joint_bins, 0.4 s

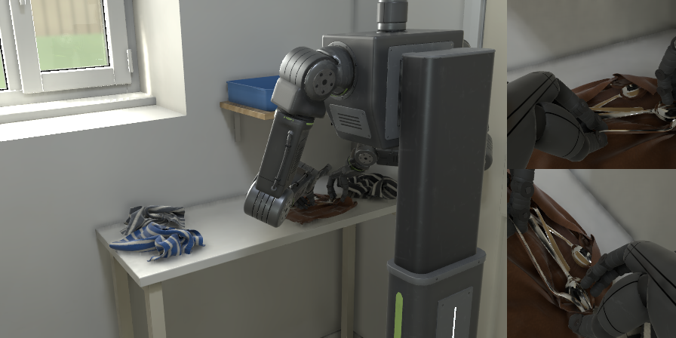R joints -2 34 -32 113 1 -59 42, 429 -179 832, 7 0 -100, 100 7 7, 28, tips 13 19 105, 20 59 105, 5 59 105, -8 34 55, -18 33 50. L joints 13 14 -56 95 -7 -43 76, 438 -77 833, 7 -55 -83, -100 0 -9, 0, tips 13 -33 104, 19 -41 105, 3 -42 104, -11 -38 102, -23 -40 91. Torso joints 823. Base. Camera -828 902 1420, 82 -50 -29, -53 -85 -3

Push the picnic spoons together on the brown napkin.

128 131 129 133 131 127 127 89 128 128 128 128 128 128 128 128 128 128 128 128 128 128 128 127 141 131 138 136 130 125 1 128 128 128 128 128 128 128 128 128 128 128 128 128 128 128 128 128 128 128
